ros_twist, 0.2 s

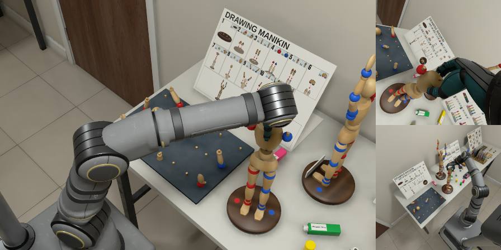R 464 -179 1157, 0 0 -100, 92 39 0, 33, tips 14 16 105, 21 63 105, 5 62 105. Base. Camera -96 -493 1885, 46 47 -76, 71 -70 -1

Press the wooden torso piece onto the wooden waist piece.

twist: {linear: {x: 0.005, y: -0.004, z: -0.025}, angular: {x: 0.03, y: -0.03, z: 0.14}}
gripper: {position: 0.019}
thumb: {thumb_x: 0.000, thumb_y: 0.000, thumb_z: 0.000}
index: {index_x: 0.000, index_y: 0.000, index_z: 0.000}
middle: {middle_x: 0.000, middle_y: 0.000, middle_z: 0.000}
cmd_vel: {linear: {x: 0.000, y: 0.000}, angular: {z: 0.00}}
